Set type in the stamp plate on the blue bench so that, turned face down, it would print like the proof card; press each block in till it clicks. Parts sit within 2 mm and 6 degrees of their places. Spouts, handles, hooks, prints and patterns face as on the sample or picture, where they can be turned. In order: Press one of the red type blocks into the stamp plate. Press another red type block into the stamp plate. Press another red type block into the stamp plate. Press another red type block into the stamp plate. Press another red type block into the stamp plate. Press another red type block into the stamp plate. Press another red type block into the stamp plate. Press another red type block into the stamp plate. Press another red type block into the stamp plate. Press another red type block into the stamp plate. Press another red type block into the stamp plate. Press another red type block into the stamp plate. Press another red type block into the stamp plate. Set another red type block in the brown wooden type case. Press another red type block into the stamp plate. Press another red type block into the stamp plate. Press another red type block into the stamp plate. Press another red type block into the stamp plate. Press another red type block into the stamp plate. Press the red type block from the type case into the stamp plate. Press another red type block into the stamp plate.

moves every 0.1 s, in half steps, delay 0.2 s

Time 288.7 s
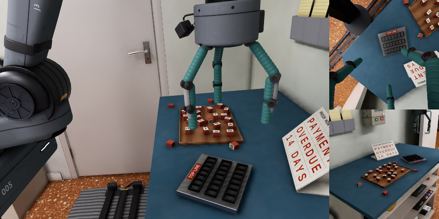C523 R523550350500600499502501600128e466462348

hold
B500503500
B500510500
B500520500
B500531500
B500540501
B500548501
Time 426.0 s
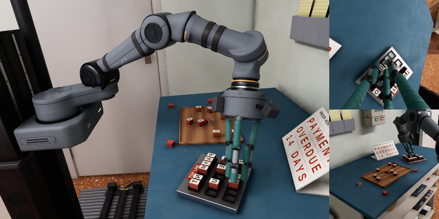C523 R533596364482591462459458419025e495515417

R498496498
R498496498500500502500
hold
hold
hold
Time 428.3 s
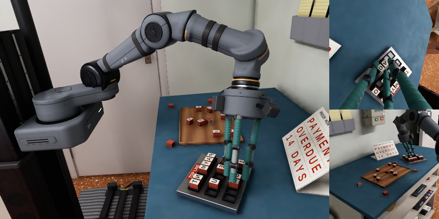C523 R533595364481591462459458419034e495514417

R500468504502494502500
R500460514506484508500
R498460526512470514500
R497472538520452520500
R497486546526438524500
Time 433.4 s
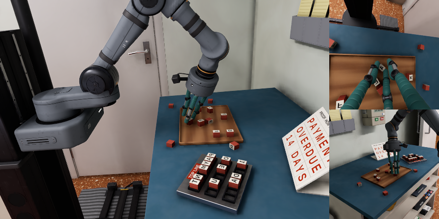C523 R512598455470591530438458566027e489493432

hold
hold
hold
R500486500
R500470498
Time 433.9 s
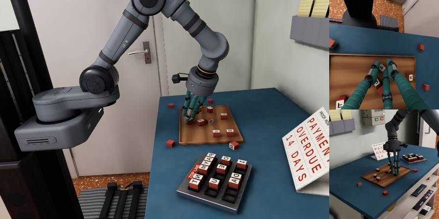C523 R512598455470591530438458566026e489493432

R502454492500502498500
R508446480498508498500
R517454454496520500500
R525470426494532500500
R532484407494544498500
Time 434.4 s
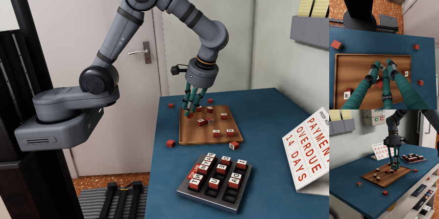C523 R513589453473591530439459568025e484490430

R538492393494550496500
R538496389494554496500
R538496389496554496500
R540494389498554496500e495510446
R540494389500554498500e499514444
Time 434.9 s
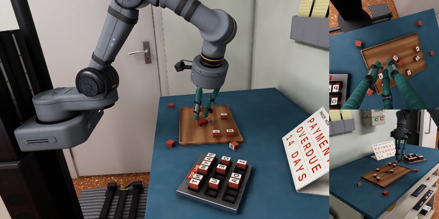C523 R521584427488593534471464589025e480488415

R540496391502552498500
R540496387504552498500
R538496387506552496500
R536498395506550496500
R529512414506538498500
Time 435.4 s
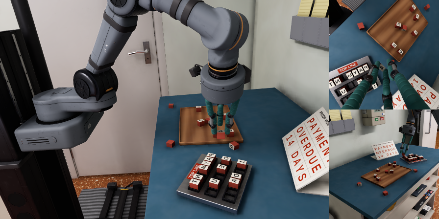C523 R532583397507593536518463591025e480493398

R523526438504524498500
R515534466502512498500
R506532488
R500518498
hold
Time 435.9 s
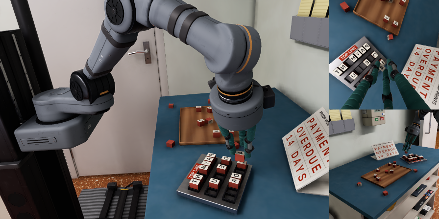C523 R539587376520591538544458579025e481501383

hold
R500500500500500500500
hold
hold
R500510502500502500500
R498520502500504500500
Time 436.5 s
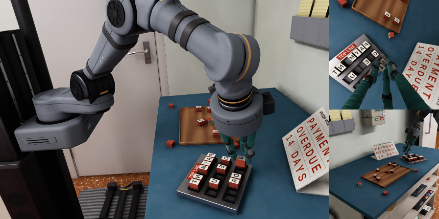C523 R539589375520591537544458580025e482501383

R498522502
R500518500
R500516500
R500512500
R500506500
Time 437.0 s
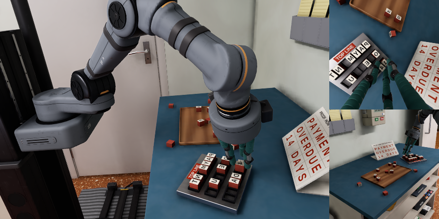C523 R539594376521591537545458579025e482502383

hold
R500500500
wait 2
R502510502
R502518502
R502522504
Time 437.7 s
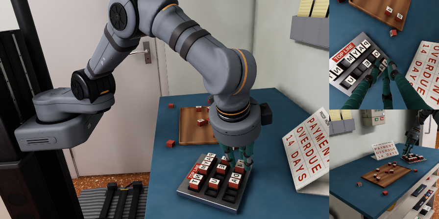C523 R539595376521591537545458579025e483503382

R502528504
hold
R504528504500500502500
hold
hold
R502518504
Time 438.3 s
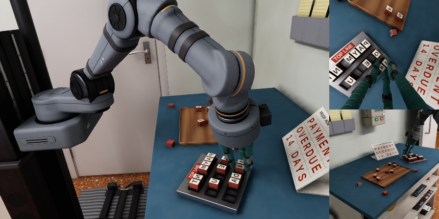C523 R539596376522591536545458579025e483503382

R502508502
R500502502
R500498500
hold
R500496500
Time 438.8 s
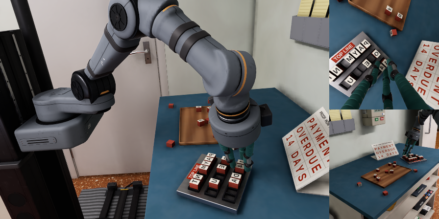C523 R539596376521591537545458579025e483503382

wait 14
R500496500500500500510
R500496500500500500508
R500498500
hold
hold
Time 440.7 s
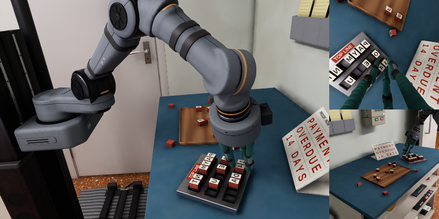C523 R539595376521591536545458579032e483503383

R498494500
R498480500
R500470504496492498500
R500466510492478494500
R500470518486458488500
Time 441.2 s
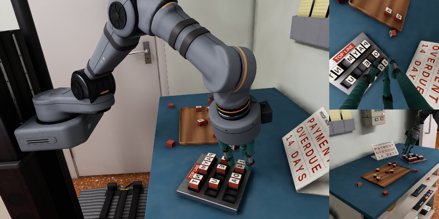C523 R539594376521591536545458579034e482502383

R498476526478442484500
R497484534474432484500
R499492540474426484500
R499500540476424486500
R499502538476422488500
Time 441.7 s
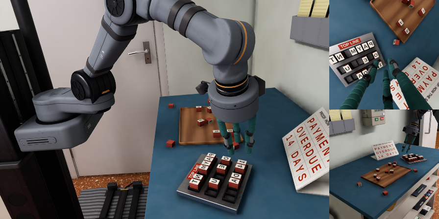C523 R539586381518594530503469595034e480496390

R499504536478422488500
R499506536480422490500
R499506534480422492500
R501504534480422494500
R501504534482422496500
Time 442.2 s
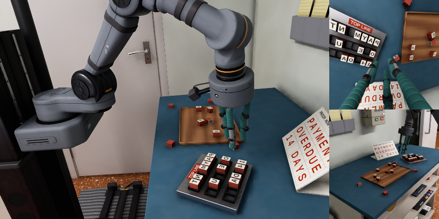C523 R539587392511597520434492575034e481492400

R503504532482422498500
R505506530484420498500
R505508532486420500500
R506510528486426502500
R506514524488432502500
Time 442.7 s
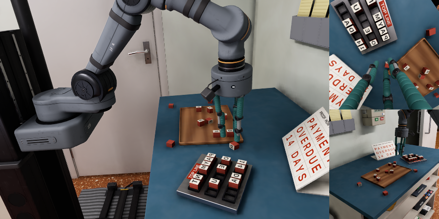C523 R540588401505600508400504509034e484492408

R506520518492450502500
R502524512496472502500
R502518506498486502500
hold
hold
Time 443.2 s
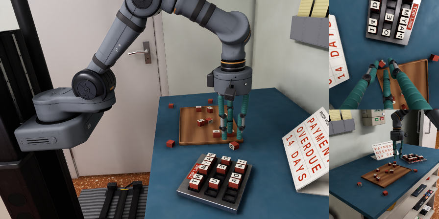C523 R541593407500600500410500457034e488494414

hold
R498502500
R498512502
R500522504500498500500
R500530504
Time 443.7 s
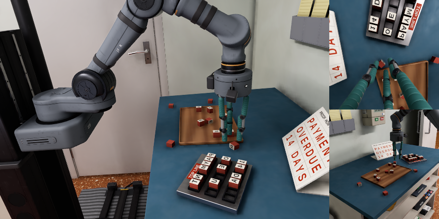C523 R541594407500600500411500454034e488495414

R500532502
R500526500
R500518500
hold
R500508500500500500500
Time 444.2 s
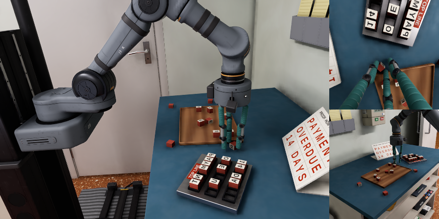C523 R541601408500600500411500453033e491497414

hold
hold
R500496500
R500486498
R500472500
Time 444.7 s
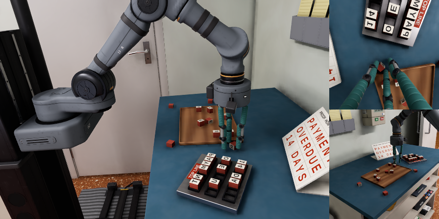C523 R541601408500600501411501453033e491497413

R500464500
R500468500
R500478500
R500490500
hold
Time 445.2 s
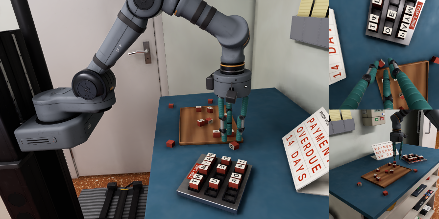C523 R541594408500600500411500454034e488495414

hold
R502514498
R502526498
R500534498
R500534500
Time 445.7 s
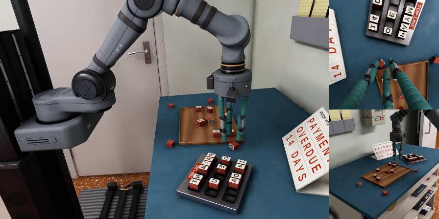C523 R541595408500600500411500453034e488495414

R500526500
R500518500
R500508500
R500508500500498500500
hold
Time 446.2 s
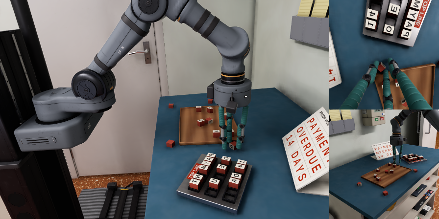C523 R541601407500600500411500454033e491497413

hold
R500498500
R500486500
R500472500
R500464500
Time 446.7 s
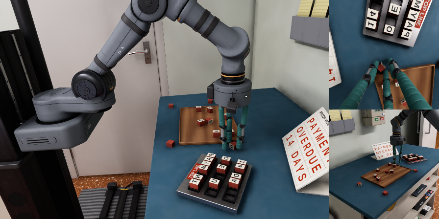C523 R541601407500600501412500453034e491497413

R500470500
R500478500
hold
R500496500
hold
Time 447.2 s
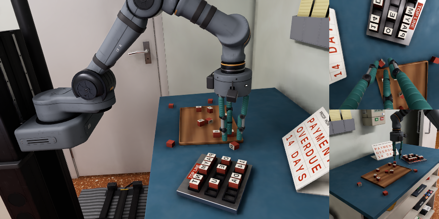C523 R541593408500600500412500453034e488494414

hold
R500484500
R500468502
R500458516500504500500
R499456538500506500500
R499470574500514500500
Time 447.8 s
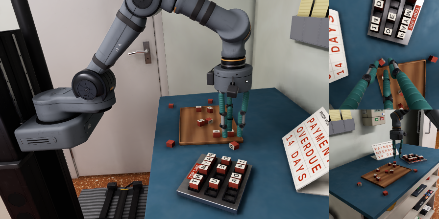C523 R541589408500600500412500453034e487493414

R498490604500522502500
R498502624500526502500
R498508630500528500500
R496508632500530500500e503504586
R496508632500530500500
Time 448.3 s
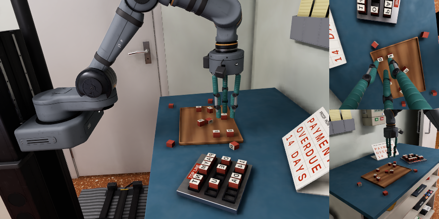C523 R541583429500600500405500467034e485491427

R498508632500530500500
R498508632500530500500
R498510630500530500500
R498510632500530500500
R500508632500530500500
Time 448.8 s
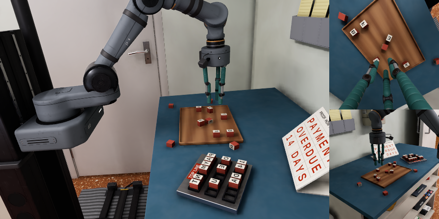C523 R540586466500600500400500495034e486494450

R500508628502530500500
R500514612502524500500
R498520590502516498500
R501526556502508498500
R502526526
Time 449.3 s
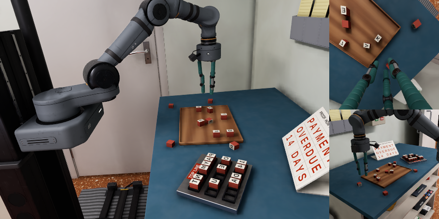C523 R539588501499600500403499523034e489505472

R502516506
hold
R502500500
R500500500500500500500
hold
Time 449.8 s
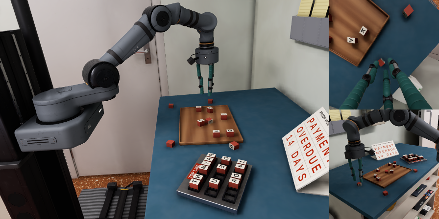C523 R539593509500600500403500526034e490509477

R500502500
R500512498500502500500
R500524496500504500500
R500530496500504500500
R500530498
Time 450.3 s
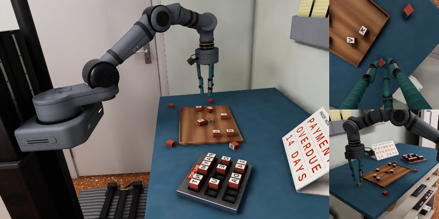C523 R539594508500600500404500527034e490509478

R500526500
R500518500
R500508500
hold
R500500500
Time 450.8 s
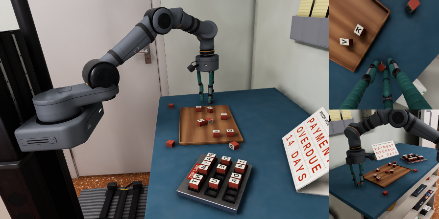C523 R539601508500600500404500528034e491511478

hold
R500500500500500500466
R500500500
R500502500
hold
hold
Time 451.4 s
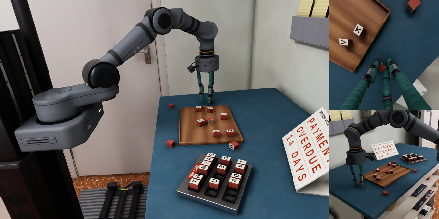C523 R539602508500600500404500528027e491511478

hold
hold
hold
hold
R500488500
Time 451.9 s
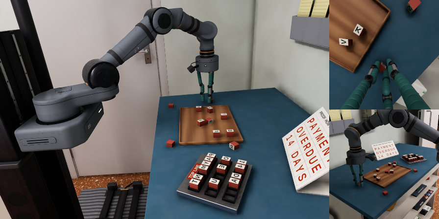C523 R539602508500600500404500528026e491511478

R500472500
R496454494506506504500
R490448486514512508500
R481456466528522518500
R469472447540530529500
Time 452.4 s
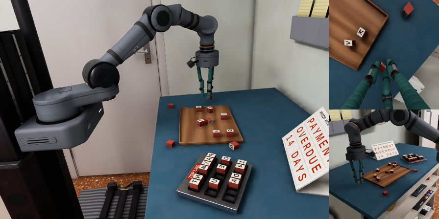C523 R538595507498600503405498531025e490509476

R463486433547538539500
R457494427551540547500
R455500425551540551500
R457502423549536555500
R457502423545532559500
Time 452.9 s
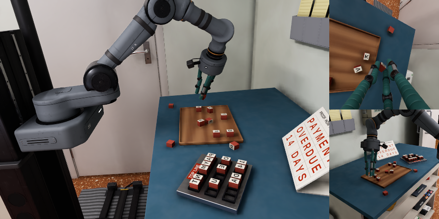C523 R529590491475586544426454549025e494501450

R459506425543528561500
R465514437535520553500
R473522452525514540500
R480532474514508524500
R490536488506502510500
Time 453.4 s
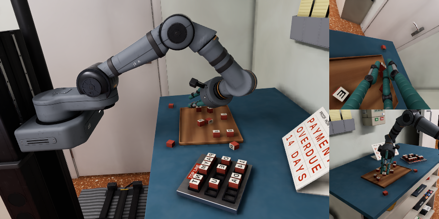C523 R518592472457544579474411536025e506517420

R496528496
R500518500
R500508500
hold
hold
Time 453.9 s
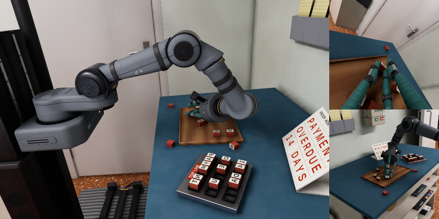C523 R516599470456537582482407532025e510527414

R500500500500500500512
hold
hold
hold
hold
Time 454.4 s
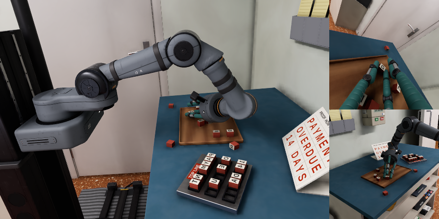C523 R516599470456537582482407533036e510527414

hold
R500486500500500500496
R500472498498500500500
R496460492492502502500
R490454482482506504500
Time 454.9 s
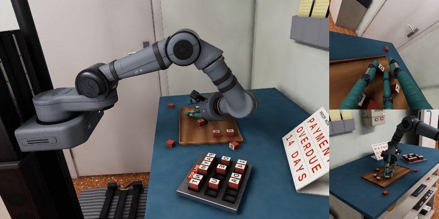C523 R516597470456538582482407533035e510527415

R483462464466512505500
R475474448450516509500
R469486437440522509500
R467496431436528507500
R465502425436534505500
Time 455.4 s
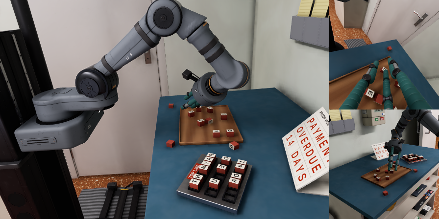C523 R512588460462560571491422561034e499506415

R467502423438536503500
R467502423440538499500e407442546
R467504425440540495500
R465504425442544491500
R467504425446542487500
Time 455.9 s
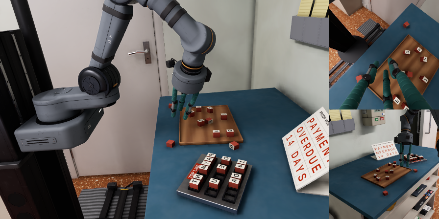C523 R503588440482591536521467592033e474485423

R473510434458534487500
R481518448468526489500
R489524468480516496500
R494524486492506498500
R498516494
